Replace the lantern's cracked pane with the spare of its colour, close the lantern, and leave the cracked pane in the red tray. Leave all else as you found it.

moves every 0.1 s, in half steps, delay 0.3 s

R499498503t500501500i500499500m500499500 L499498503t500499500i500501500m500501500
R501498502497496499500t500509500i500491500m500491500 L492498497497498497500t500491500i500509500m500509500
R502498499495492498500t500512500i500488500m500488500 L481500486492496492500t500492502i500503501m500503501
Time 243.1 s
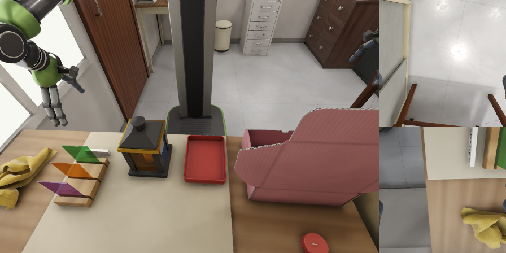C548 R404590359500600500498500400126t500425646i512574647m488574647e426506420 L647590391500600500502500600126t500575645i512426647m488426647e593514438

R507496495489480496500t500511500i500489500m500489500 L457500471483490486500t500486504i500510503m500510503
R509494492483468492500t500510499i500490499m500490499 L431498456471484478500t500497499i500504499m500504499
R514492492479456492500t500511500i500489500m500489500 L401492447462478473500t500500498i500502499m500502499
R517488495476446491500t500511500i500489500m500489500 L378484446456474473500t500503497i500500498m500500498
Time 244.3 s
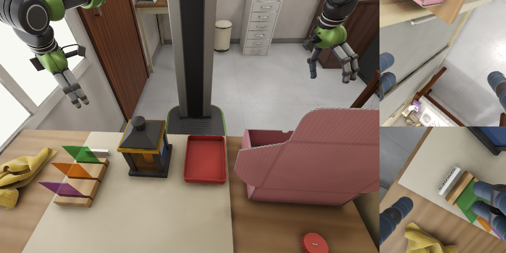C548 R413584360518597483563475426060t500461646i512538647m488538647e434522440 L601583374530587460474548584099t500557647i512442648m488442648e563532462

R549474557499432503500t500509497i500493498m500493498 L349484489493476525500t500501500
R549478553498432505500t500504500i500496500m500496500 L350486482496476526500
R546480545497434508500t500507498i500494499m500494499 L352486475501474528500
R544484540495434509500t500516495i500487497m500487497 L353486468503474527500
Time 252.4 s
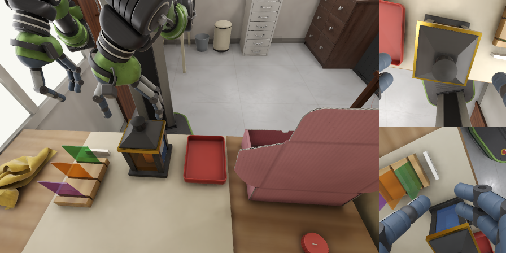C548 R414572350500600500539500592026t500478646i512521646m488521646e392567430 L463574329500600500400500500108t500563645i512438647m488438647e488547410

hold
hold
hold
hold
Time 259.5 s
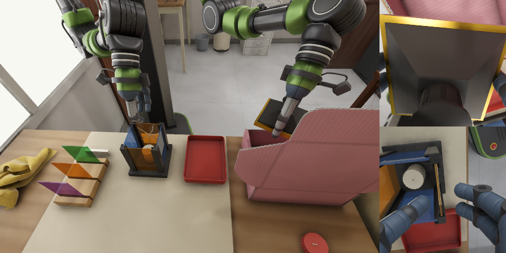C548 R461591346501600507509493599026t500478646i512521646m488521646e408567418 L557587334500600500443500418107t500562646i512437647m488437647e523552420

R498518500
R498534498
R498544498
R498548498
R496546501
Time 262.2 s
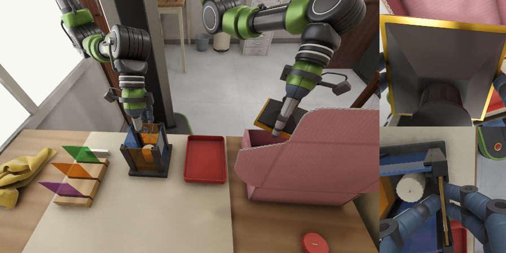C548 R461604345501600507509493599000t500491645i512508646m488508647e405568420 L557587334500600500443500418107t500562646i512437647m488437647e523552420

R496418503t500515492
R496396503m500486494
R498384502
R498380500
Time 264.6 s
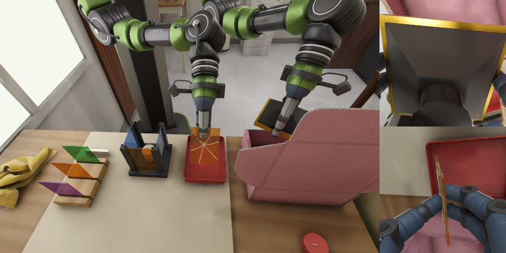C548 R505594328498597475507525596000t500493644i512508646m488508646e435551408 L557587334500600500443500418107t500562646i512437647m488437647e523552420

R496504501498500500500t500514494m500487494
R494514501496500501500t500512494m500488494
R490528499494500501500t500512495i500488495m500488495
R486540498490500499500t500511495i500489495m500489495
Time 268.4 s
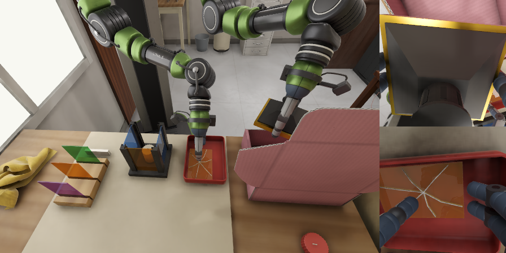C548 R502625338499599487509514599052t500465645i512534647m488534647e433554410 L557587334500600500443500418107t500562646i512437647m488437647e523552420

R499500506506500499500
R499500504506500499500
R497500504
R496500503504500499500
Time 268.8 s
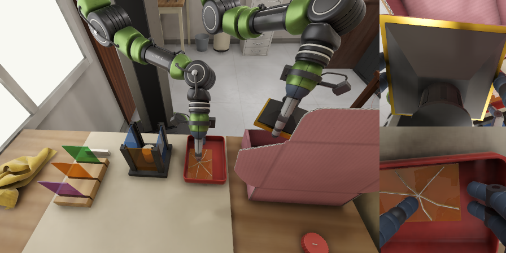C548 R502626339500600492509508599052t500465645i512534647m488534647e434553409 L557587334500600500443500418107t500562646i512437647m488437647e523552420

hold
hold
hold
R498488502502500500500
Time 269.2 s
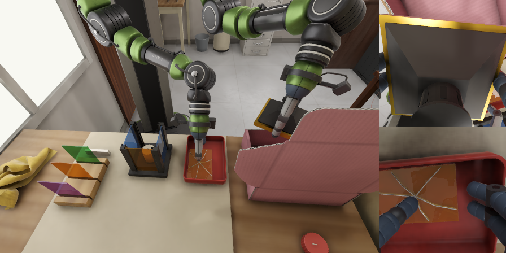C548 R502627339500600494509506599052t500465645i512534647m488534647e434552408 L557587334500600500443500418107t500562646i512437647m488437647e523552420

R496472503
R494446501504500499500
R486424500506500499500
R477402495508498499500
R467392492
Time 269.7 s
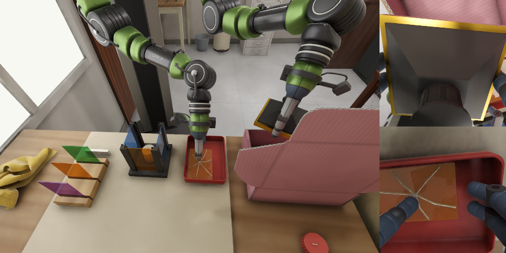C548 R502625339500600495509505600052t500465645i512534647m488534647e434552408 L557587334500600500443500418107t500562646i512437647m488437647e523552420

R452390490
R438394488
R425404486
R415416481502500502500
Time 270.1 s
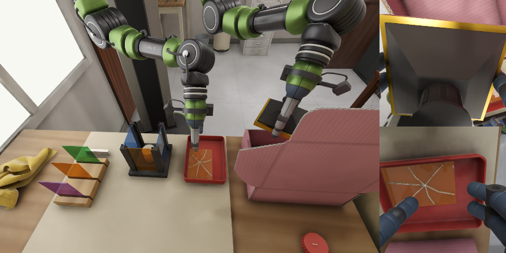C548 R499609338500600499508501600052t500465645i512534647m488534647e430555408 L557587334500600500443500418107t500562646i512437647m488437647e523552420

R404440478
R392462474504500501500
R381482473504500499500
R375492472504500499500
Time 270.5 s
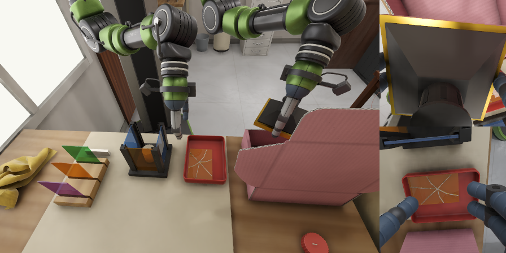C548 R487592335500600500508500600052t500465645i512534647m488534647e424558408 L557587334500600500443500418107t500562646i512437647m488437647e523552420

R373498472504500499500
R373498470504500501500
R373498470504502501500
R373500470504502501500
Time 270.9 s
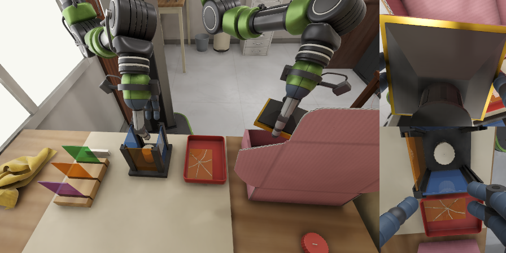C548 R464587330501600502508498600052t500465645i512534647m488534647e412563409 L557587334500600500443500418107t500562646i512437647m488437647e523552420

R375500470504500499500
R375500472504500499500
R383506473
R394514476
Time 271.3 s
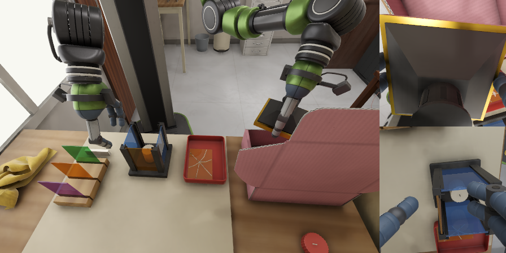C548 R441587324500600505509495599052t500465645i512534647m488534647e403565409 L557587334500600500443500418107t500562646i512437647m488437647e523552420

R411524480
R425530484
R446528489
R463522495
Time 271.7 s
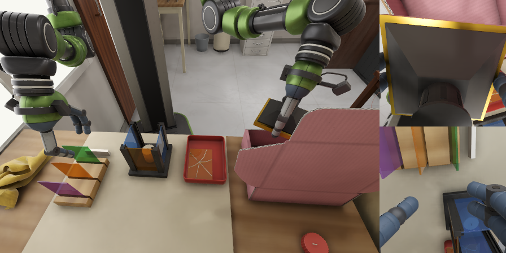C548 R423588319501600507508493599052t500465645i512534647m488534647e398566408 L557587334500600500443500418107t500562646i512437647m488437647e523552420

R482512498500500500500
hold
hold
hold
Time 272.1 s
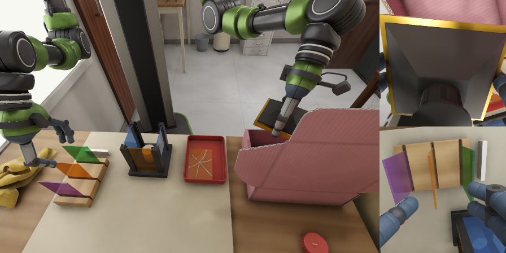C548 R412593317501600507508493599052t500465645i512534647m488534647e394566410 L557587334500600500443500418107t500562646i512437647m488437647e523552420

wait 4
R498504500t500508500i500491500m500491500
R496510497t500512500i500488500m500487500
R493520493t500512500i500488500m500487500
R491528491t500505500i500497499m500499499
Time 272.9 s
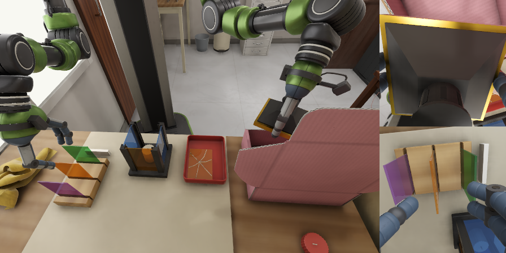C548 R411594316501600507508493599052t500465645i512534647m488534647e394566410 L557587334500600500443500418107t500562646i512437647m488437647e523552420

R493536493t500504499i500496499m500496499
R494538497t500503500i500496500m500496500
R496538501i500498500m500497500
R498534502500500500500t500507498i500495499m500494499
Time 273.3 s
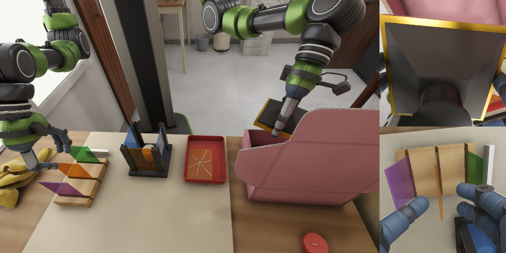C548 R410598315501600507508493599030t500476645i512523646m488523647e393566410 L557587334500600500443500418107t500562646i512437647m488437647e523552420

R498526502t500501500i500499500m500499500
R498518502t500504499i500495499m500495499
R498510502t500499502i500500501m500500501 Li500516502
Rt500502500i500498500m500497500
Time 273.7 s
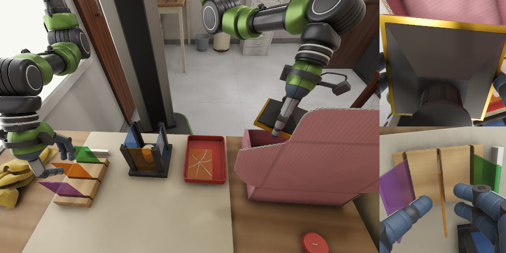C548 R410605314501600507508493599020t500482644i512519646m488518646e393567411 L557587334500600500443500418107t500562646i512437647m488437647e523552420

Rt500498501i500501501m500501501
Rt500499500m500501500
hold
Rt500504500i500496500m500496500
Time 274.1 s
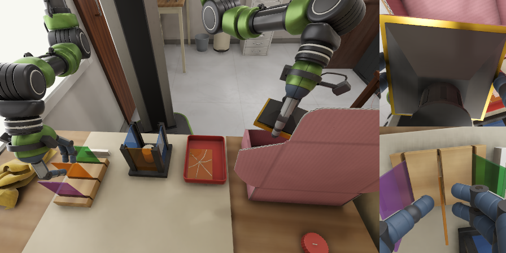C548 R410607315501600507508493599019t500481645i512518647m488517647e393567411 L557587334500600500443500418107t500562646i512437647m488437647e523552420

Ri500495500m500495500
Rt500504500i500494500m500495500
Rt500504500i500494500m500495500
Rt500504500i500494500m500495500
Rt500504500i500494500m500495500
Rt500504500i500494500m500495500
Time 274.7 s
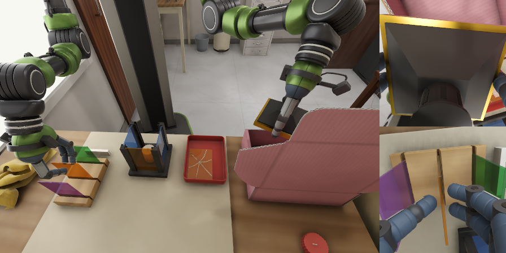C548 R410607315501600507508493599011t500485645i512513647m488513647e393567411 L557587334500600500443500418107t500562646i512437647m488437647e523552420

Rt500504500m500495500
Rt500501500i500498499m500499500
Rt500508496i500493496m500494497
Rt500515492i500487494m500489494
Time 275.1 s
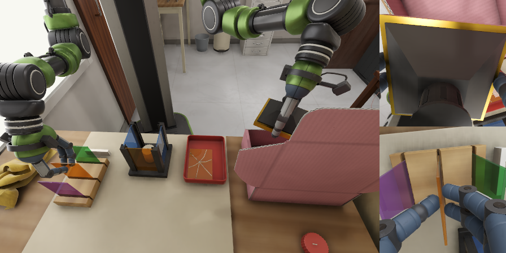C548 R410607315501600507508493599000t500490646i512507648m488507647e393567411 L557587334500600500443500418107t500562646i512437647m488437647e523552420

Rt500520489i500484492m500485492
Ri500484492
R498496502i500484492m500485493
R500492502
R500482502
R500468502
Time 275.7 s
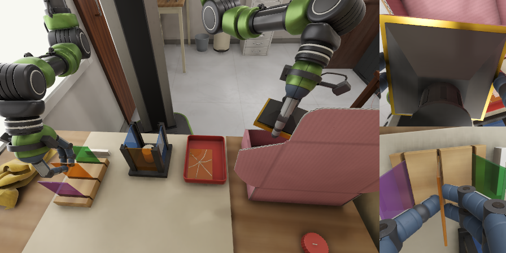C548 R410607315501600507508493599000t500492644i512506646m488506646e393567411 L557587334500600500443500418107t500562646i512437647m488437647e523552420

R502446500
R506426501
R512406500
R518394502
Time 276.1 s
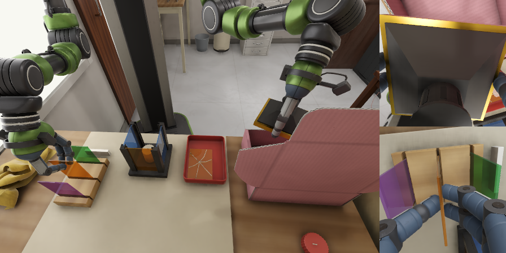C548 R410603315501600507509493599000t500492644i512506646m488506646e393567411 L557587334500600500443500418107t500562646i512437647m488437647e523552420

R520386499
R525386503
R534400512
R548422524
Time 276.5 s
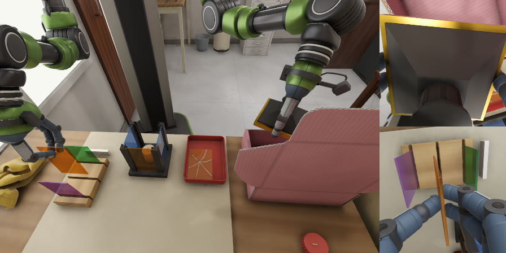C548 R413587314501600507508493599000t500492644i512506646m488506646e395565406 L557587334500600500443500418107t500562646i512437647m488437647e523552420

R566452540
R580476554
R591494565
R594500570
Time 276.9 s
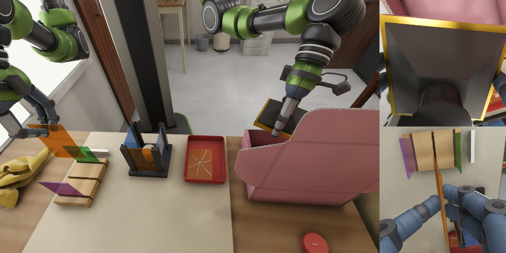C548 R420570316501600507509493599000t500492644i512506646m488506646e399561399 L557587334500600500443500418107t500562646i512437647m488437647e523552420

R596502570
R596502568
R596502568
R593502566502498500500
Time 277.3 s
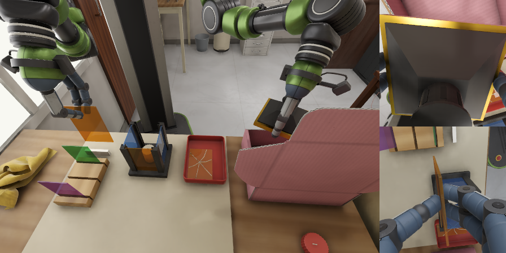C548 R436569328500600507508493599000t500492644i512506646m488506646e405562403 L557587334500600500443500418107t500562646i512437647m488437647e523552420

R581506560
R565508548
R540508531
R520508517
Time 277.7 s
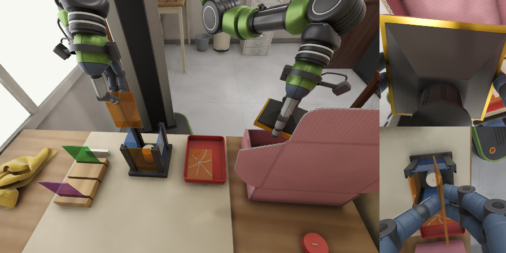C548 R454569340500600507508493599000t500492644i512506646m488506646e411563408 L557587334500600500443500418107t500562646i512437647m488437647e523552420

hold
hold
hold
hold
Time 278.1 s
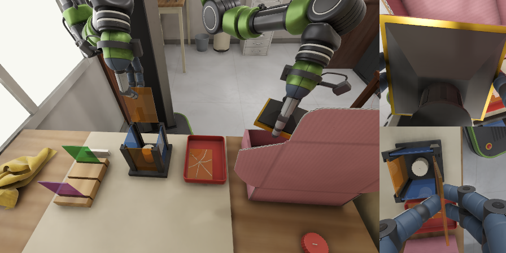C548 R462571345500600508508492599000t500492644i512506646m488506646e414563411 L557587334500600500443500418107t500562646i512437647m488437647e523552420

hold
hold
R494498501
hold
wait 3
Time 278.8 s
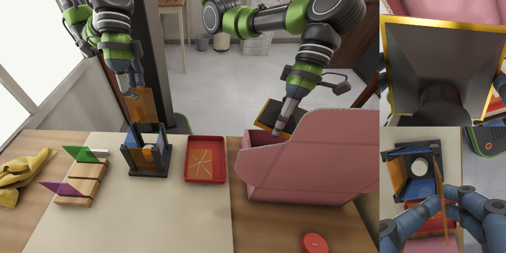C548 R461571345500600508508492599000t500492644i512506646m488506646e414563411 L557587334500600500443500418107t500562646i512437647m488437647e523552420

hold
R498498502502502500500
R498498502506502499500t500517491i500483492m500484492
R497498504506502499500
R497502504506502499500
R498504502
R498506502
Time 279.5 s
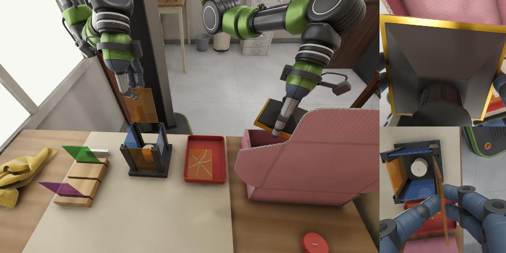C548 R461571345500600509508491599000t500492644i512506646m488506646e414562410 L557587334500600500443500418107t500562646i512437647m488437647e523552420

R498508502
R496510503
R496510503
R496510503
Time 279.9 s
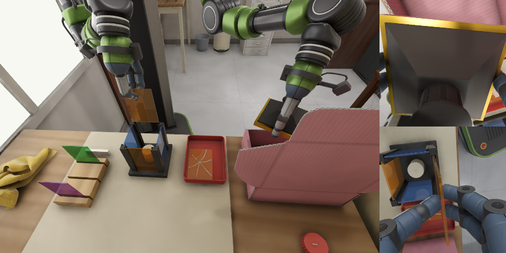C548 R461572345501599512509488599000t500492644i512506647m488506646e414562410 L557587334500600500443500418107t500562646i512437647m488437647e523552420

R498510502
R498510502
R498510502
R496508503
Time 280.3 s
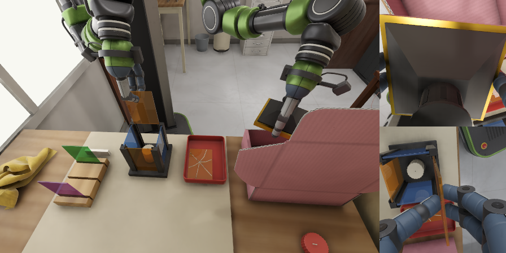C548 R461574345501599512509488599000t500492644i512506647m488506646e414563411 L557587334500600500443500418107t500562646i512437647m488437647e523552420

R496506501
hold
hold
hold
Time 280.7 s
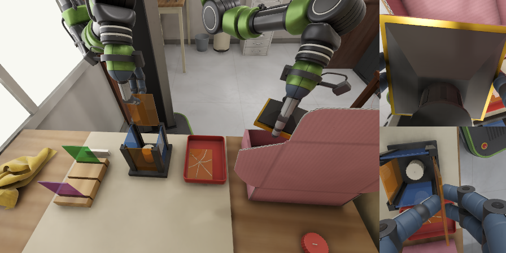C548 R461577345501599512509488599000t500492644i512506647m488506646e413563411 L557587334500600500443500418107t500562646i512437647m488437647e523552420

R498506502
R498516502
R496532503
R496546503
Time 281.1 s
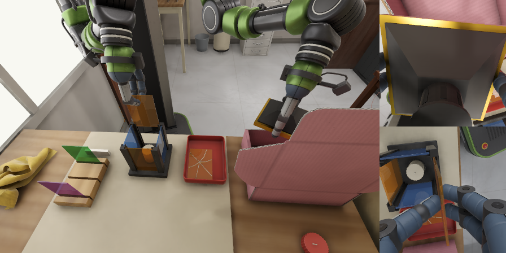C548 R461577345501599512509488599000t500492644i512506647m488506646e413563412 L557587334500600500443500418107t500562646i512437647m488437647e523552420

R496558503
R498562502
R498564502
R498564502
